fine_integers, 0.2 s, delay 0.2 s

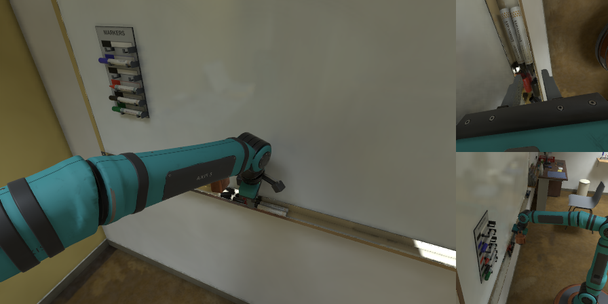R 680 36 924, 27 10 -96, -90 -33 -29, 36. Camera 221 -278 1432, 63 59 -52, 69 -73 1
68038,3630,92356,-23710,16519,-2467,3610

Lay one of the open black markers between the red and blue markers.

68142,2950,88913,-23712,16516,-2472,3610
